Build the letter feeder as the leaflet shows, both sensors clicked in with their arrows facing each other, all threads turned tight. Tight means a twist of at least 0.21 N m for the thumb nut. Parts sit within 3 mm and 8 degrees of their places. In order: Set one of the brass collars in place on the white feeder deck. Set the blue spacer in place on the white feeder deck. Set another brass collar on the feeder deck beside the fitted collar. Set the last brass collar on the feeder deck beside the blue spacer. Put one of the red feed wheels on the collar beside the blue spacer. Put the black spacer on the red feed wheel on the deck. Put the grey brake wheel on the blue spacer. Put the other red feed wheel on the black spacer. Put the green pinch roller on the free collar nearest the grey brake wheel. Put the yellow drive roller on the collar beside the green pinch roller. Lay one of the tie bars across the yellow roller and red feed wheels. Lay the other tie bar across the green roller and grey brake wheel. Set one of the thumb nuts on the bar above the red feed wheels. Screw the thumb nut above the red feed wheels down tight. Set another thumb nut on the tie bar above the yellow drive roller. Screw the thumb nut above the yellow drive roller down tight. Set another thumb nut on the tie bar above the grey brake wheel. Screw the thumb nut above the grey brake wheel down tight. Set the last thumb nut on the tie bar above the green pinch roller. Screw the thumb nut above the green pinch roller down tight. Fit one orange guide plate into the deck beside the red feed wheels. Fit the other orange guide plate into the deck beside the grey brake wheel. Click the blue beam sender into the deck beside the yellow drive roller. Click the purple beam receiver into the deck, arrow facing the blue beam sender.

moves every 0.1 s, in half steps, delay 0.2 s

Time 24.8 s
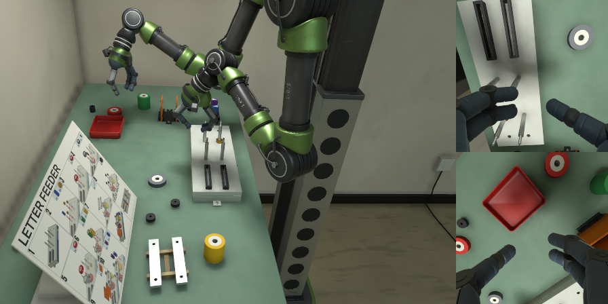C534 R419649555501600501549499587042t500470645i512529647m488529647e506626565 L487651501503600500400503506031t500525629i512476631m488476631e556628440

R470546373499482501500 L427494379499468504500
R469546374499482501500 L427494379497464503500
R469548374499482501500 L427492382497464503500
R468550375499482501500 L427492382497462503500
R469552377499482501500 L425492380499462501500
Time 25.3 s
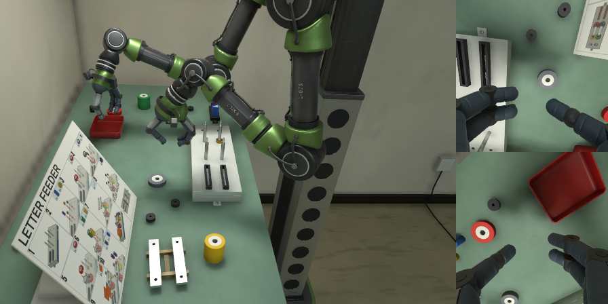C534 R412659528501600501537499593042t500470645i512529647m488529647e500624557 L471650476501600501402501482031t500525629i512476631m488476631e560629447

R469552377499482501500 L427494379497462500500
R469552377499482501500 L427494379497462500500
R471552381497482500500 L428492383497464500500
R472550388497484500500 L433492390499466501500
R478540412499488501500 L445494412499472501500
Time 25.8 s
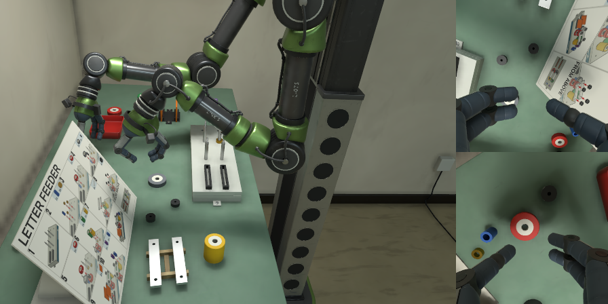C534 R404671501501600501524499597042t500470645i512529647m488529647e488617546 L455649450501600501410501456031t500525629i512476631m488476631e546630454

R486528438499492501500 L462496435499480501500
R491514468 L480496465497488500500
R498506487
R501500499499498501500
L501498501499500501500
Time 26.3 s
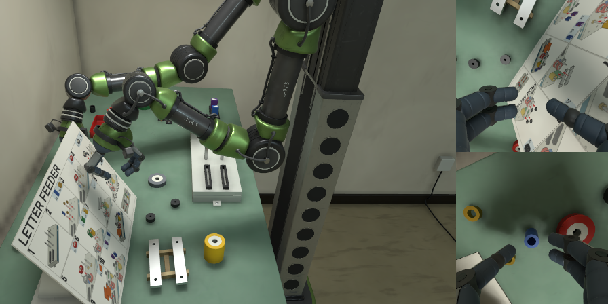C534 R400678485501600501517499599042t500470645i512529647m488529647e481610539 L445648435501600501419501442031t500525629i512476631m488476631e537630453

hold
hold
hold
hold
R502498504 L502498504
hold
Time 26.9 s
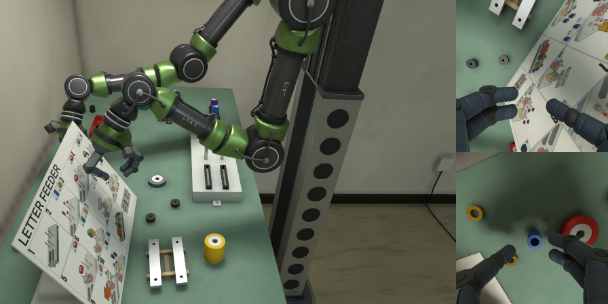C534 R400679485501600500516499599042t500470645i512529647m488529647e481610539 L445648434500600500419500441031t500525629i512476631m488476631e536630453

hold
hold
L501500501
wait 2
R503514503t500505500i500495500m500495500
R503530503
R503542503i500495500m500495500
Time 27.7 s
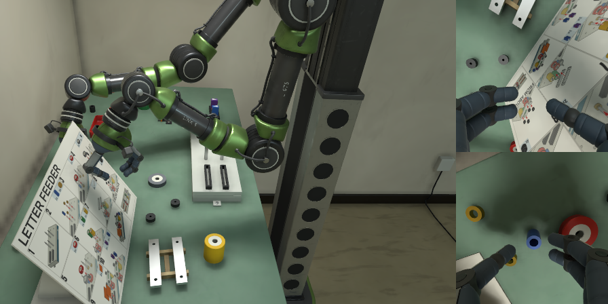C534 R400679485500600500516499599042t500470645i512529647m488529647e481610539 L445648435500600500419500441031t500525629i512476631m488476631e536630453

R500542503499500501500t500505500i500495500m500495500
R501530501t500504500i500495500m500495500
R501516501t500504500i500495500m500495500
R501506501t500504500i500494500m500494500
Rt500504500i500495500m500495500
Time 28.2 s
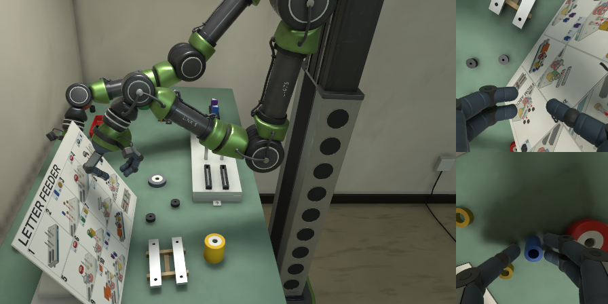C534 R400686486500600500516500599028t500477645i512522647m488522647e479609538 L445648435500600500419500441031t500525629i512476631m488476631e536630453

Rt500504500i500494500m500494500
R504494501t500504500i500494500m500494500
R522476506500496500500t500504500i500494500m500494500
R544456511500492500500t500501500i500498499m500499499
R580446519500484500500t500505498i500496498m500496498
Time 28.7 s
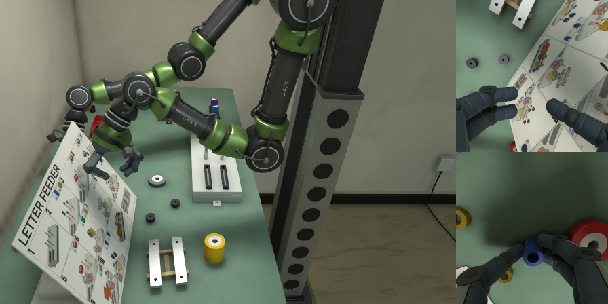C534 R400687486500600500516500599016t500482645i512515647m488514647e479609538 L445648435500600500419500441031t500525629i512476631m488476631e536630453

R607446525500480500500t500510496i500492497m500493497
R626450531500476500500t500514494i500490496m500490496
R630452532501474499500t500512495i500489496
R633454532501474499500t500512495
R633456532501474499500t500511496
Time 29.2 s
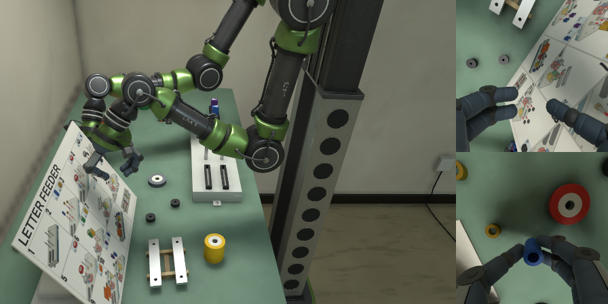C534 R419676490499600500503500600012t500484645i512514647m488512646e500623547 L445648435500600500419500441031t500525629i512476631m488476631e536630453

R634458531500474497500
R634458531500472497500
R636458532500472497500
R636460532501472499500
R636462532501472499500
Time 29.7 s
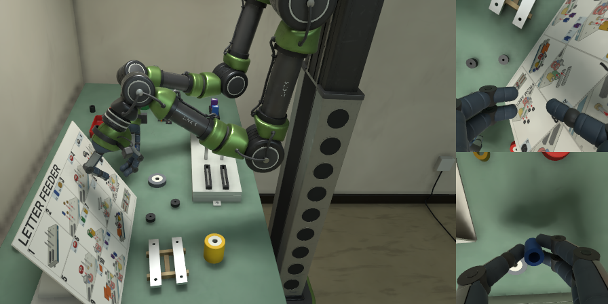C534 R448667496499600500483500599012t500484644i512514647m488512646e521629556 L445648435500600500419500441031t500525629i512476631m488476631e536630453

R636464532501472499500 L501498501
R636466532500472497500
R636466532500474497500
R632468531500474497500
R624470530501476499500
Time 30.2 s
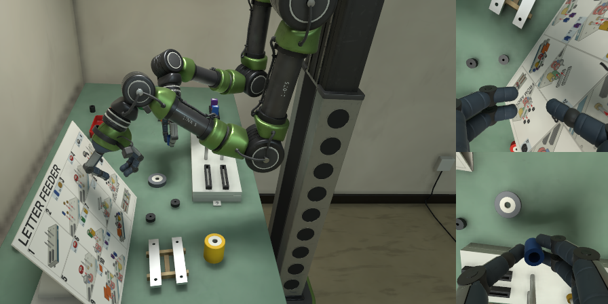C534 R477659503499600500464500593012t500484644i512514647m488512646e540630568 L445648435500600500419500441031t500525629i512476631m488476631e536630453

R600476524501480499500
R574482517500484497500
R543490509i500488495
hold
R507498501
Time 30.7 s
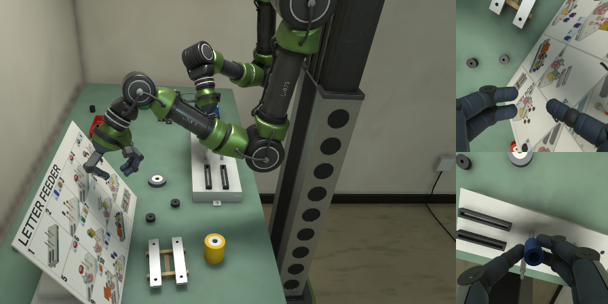C534 R498653508499600500450500587012t500484644i512514647m488512646e550628578 L445648435500600500419500441031t500525629i512476631m488476631e536630453

hold
hold
R501500501503500503500
R503500503506500505500
R503500503506500508500
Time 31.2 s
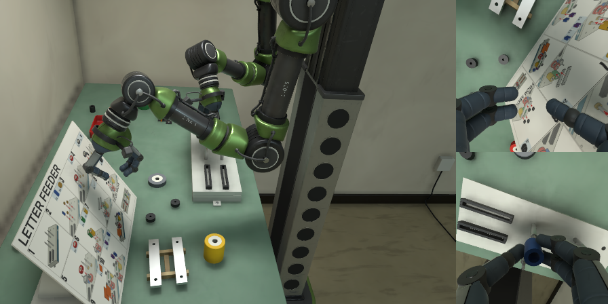C534 R500653508500600500449500586012t500484645i512513647m488512646e550628579 L445648435500600500419500441031t500525629i512476631m488476631e536630453

R503502503505500507500
R504504501503500506500
R503510500
R503520500
R501530501
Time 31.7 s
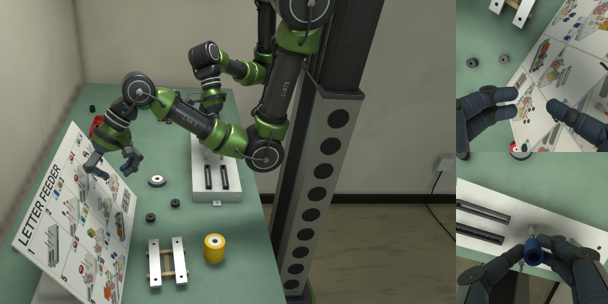C534 R500654509496600504449495586012t500484645i512513647m488512646e550627580 L445648435500600500419500441031t500525629i512476631m488476631e536630453

R501536501
R501540501
R503550500
R503560500
R504570501
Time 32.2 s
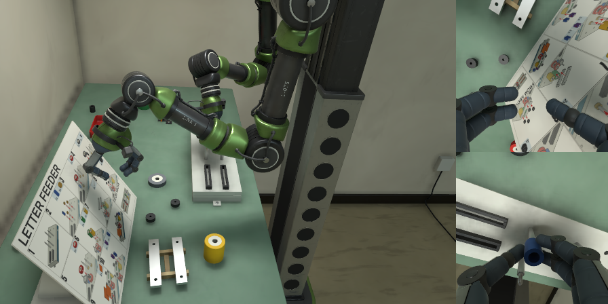C534 R500662509496600504449495586012t500484645i512513647m488512646e551627582 L445648435500600500419500441031t500525629i512476631m488476631e536630453

R503574503
R501564501
R501548501
R503526500
hold
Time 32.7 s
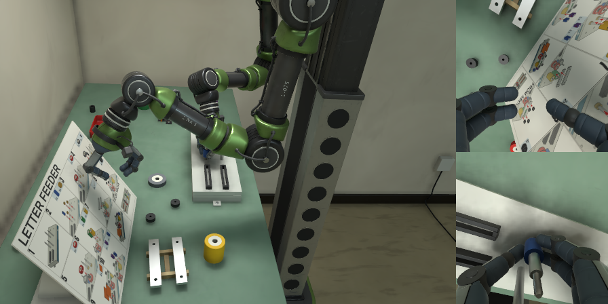C534 R500675509496600504449495586012t500484645i512513647m488512646e553626584 L445648435500600500419500441031t500525629i512476631m488476631e536630453

hold
hold
Rt500505499i500494498m500495499 L499466499
R501498501t500501500i500499500m500499500 L496430499
R501496501t500499500i500501500m500502500 L493396507500502500500
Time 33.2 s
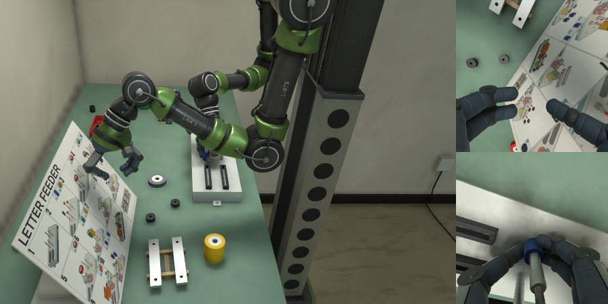C534 R500677509496600504449495586012t500484645i512513647m488512646e553626584 L445648435500600500419500441031t500525629i512476631m488476631e536630453

R501492501t500497500i500503500m500503500 L495384523500506500500
R499466501t500496499i500504499m500504499 L497390551503514503500
R489440506500502500500t500493500i500509500m500509500 L499404578506524503500
R461426516499514499500i500507500 L502428602507532504500
R429430527499526499500t500497501 L504448617509536502500
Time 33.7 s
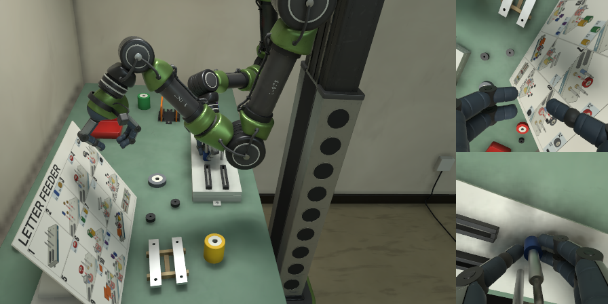C534 R499673509496600504450495586022t500479645i512518647m488517646e553626583 L443625442499600501415500447031t500525629i512476631m488476631e522628453

R400444538497536497500 L507466626509540502500
R385458546497542497500 L511476630509540502500
R378466554497544497500 L517482629509542502500
R380468561497546497500 L526484629509542502500
R386470572499546499500 L534484626510542501500
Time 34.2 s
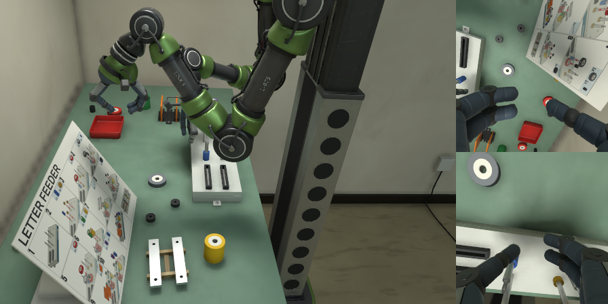C534 R482662516498600502469498595030t500476646i512523647m488523647e550628574 L444617466498600506404500471031t500525629i512476631m488476631e518626457

R393468584499548499500 L541484624510542501500
R407468596500548500500 L545486625511542499500
R417468606500548500500 L544490624511540499500
R430470615501546501500 L532498625511532499500
R440470622501546501500 L510510620511524497500
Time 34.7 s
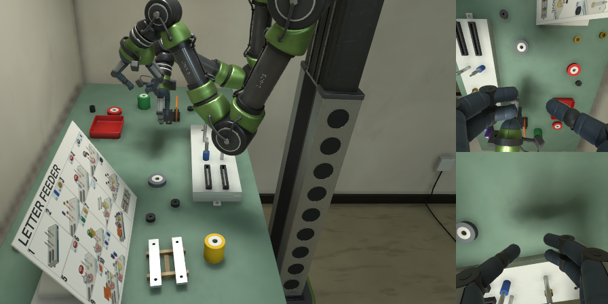C534 R456654535501600499508501600030t500476646i512523647m488523647e537630564 L452613496500599514400500504031t500525629i512476631m488476631e518626465

R447472623501544501500 L470528595508506494500
R453474617501540501500 L432546562505488494500
R463480594503532500500 L402558527503472494500
R473484565503524500500 L390564499500464494500
R486490536 L387566481498462496500
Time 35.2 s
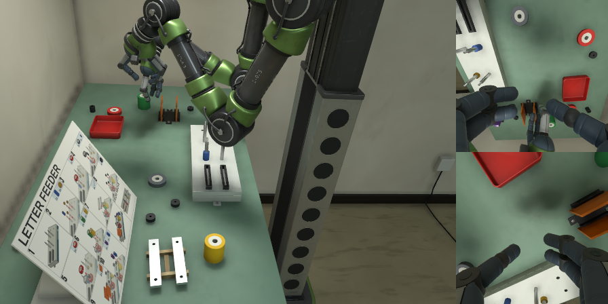C534 R445649560500600499538501593030t500476646i512523647m488523647e528630564 L445620515504598518400503507031t500525629i512476631m488476631e514624471

L391568471496462499500
R500498503501502501500 L394570465494464500500
R501498499 L396572459494464500500
L400574452494466500500
L404576445493466502500
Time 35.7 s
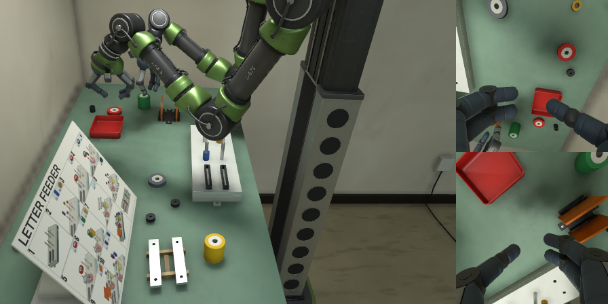C534 R443648565500600500543500590030t500476646i512523647m488523647e526630565 L424633511503599516402506483031t500525629i512476631m488476631e507621472

L410578439492468500500
L415580433492468500500
R504498498 L420582427490470502500
L427582423490472502500
L433582417490474502500
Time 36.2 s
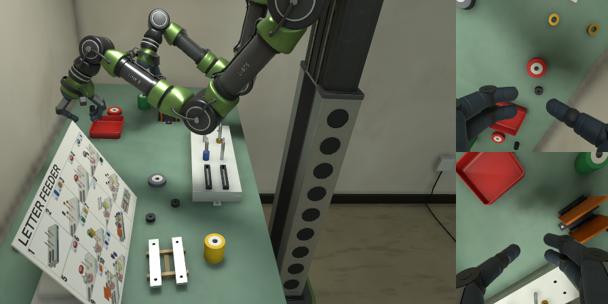C534 R443648565500600500543500590030t500476646i512523647m488523647e526630565 L402651498501599511409506458031t500525629i512476631m488476631e496615471

L442584412490474502500
L449586407490476502500
L458588404490476502500
L469588404492478500500
L477586406492482500500
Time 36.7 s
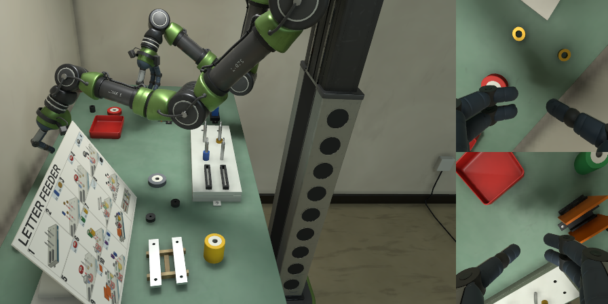C534 R443648565500600500543500590030t500476646i512523647m488523647e526630565 L389670480500600504419502442031t500525629i512476631m488476631e487610468

L487576428494488500500
L497562456496492502500
L502536480
hold
L503502497
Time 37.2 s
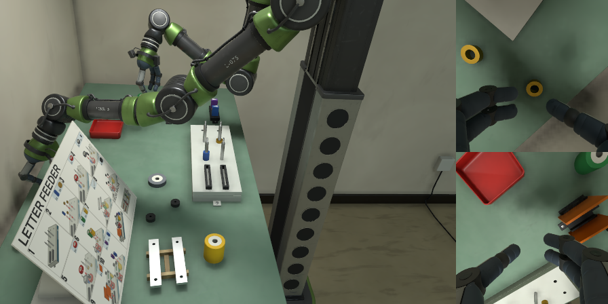C534 R443648565500600500543500590030t500476646i512523647m488523647e526630565 L385684468500600500424500435031t500525629i512476631m488476631e481606465

L501500499500500500500
hold
hold
hold
hold
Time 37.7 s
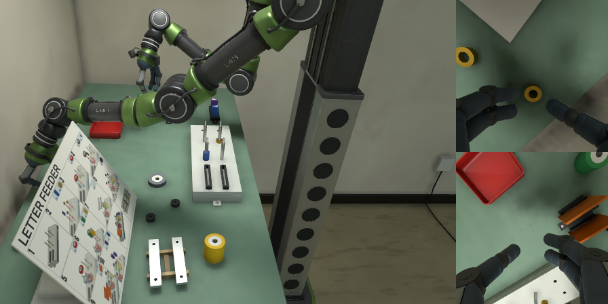C534 R443648565500600500543500590030t500476646i512523647m488523647e526630565 L385686467500600500424500435031t500525629i512476631m488476631e481605464

hold
R503498497 L503496497
hold
L503498497
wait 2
L501514499
L501528499
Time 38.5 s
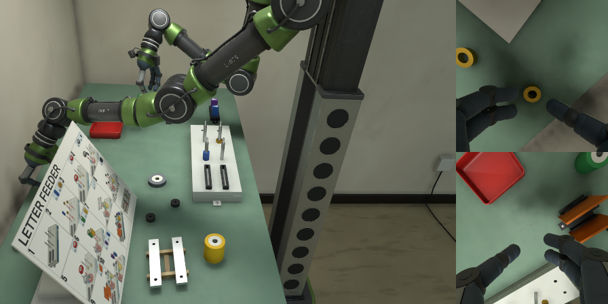C534 R443647565500600500543500590030t500476646i512523647m488523647e526630565 L385686467500600500424500435031t500525629i512476631m488476631e481605464

L500536497
L500532497
L501520499
hold
hold
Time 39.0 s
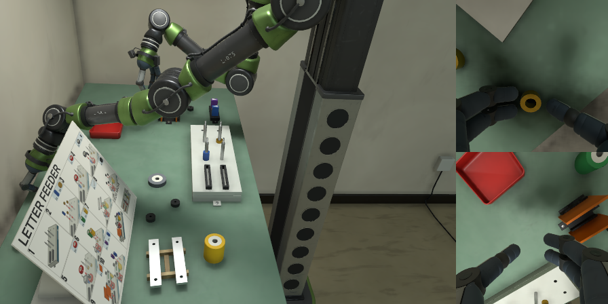C534 R443647565500600500543500590030t500476646i512523647m488523647e526630565 L385692466500600500424500435031t500524629i512476631m488476631e476601465

hold
Lt500501501
hold
Lt500496501i500505500m500505500
hold
Li500505500m500505500
L506504500t500496501i500505500m500505500
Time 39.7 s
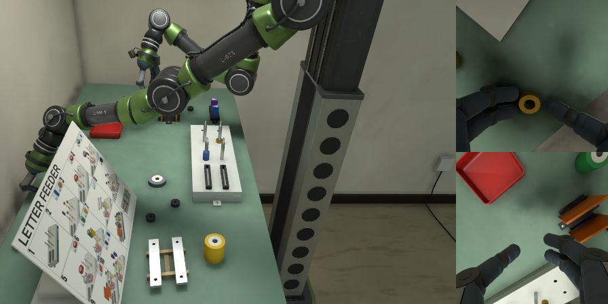C534 R443647565500600500543500590030t500476646i512523647m488523647e526630565 L384692466499600500424499435028t500523629i512478631m488478631e476601465

Lt500496501i500505500m500505500
Lt500496501i500505500m500505500
Lt500501501i500505500m500505500
Lt500499499i500502499m500501499
Lt500495498i500503498m500503498
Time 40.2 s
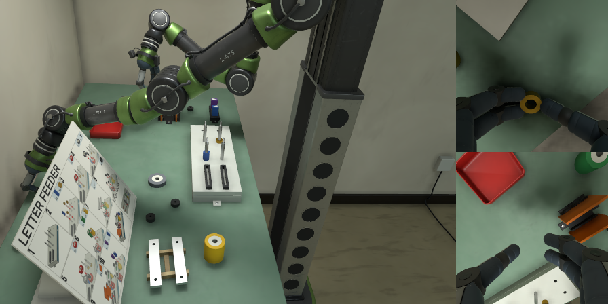C534 R443647565500600500543500590030t500476646i512523647m488523647e526630565 L384692466499600500424499435016t500518629i512484631m488485631e476600465

Lt500492496i500505497m500504497
L506488500501504499500t500492496i500505497m500505497
L507460501500510500500i500506497m500506497
L513426509500520500500t500493497
L527400524500530500500
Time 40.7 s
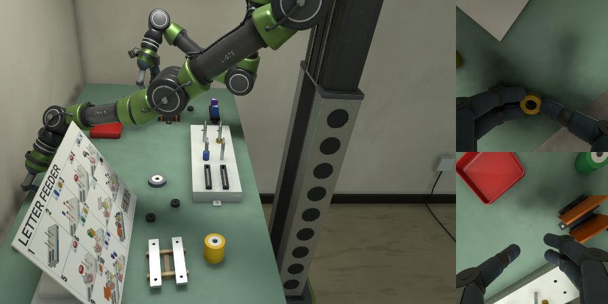C534 R443648565500600500543500590030t500476646i512523647m488523647e526630565 L385690467500600500423500436015t500516628i512484631m488485630e478603465

L547402546500538500500t500494498
L568422568500540500500
L583448584500538500500
L589466592501536499500
L593476596500534497500
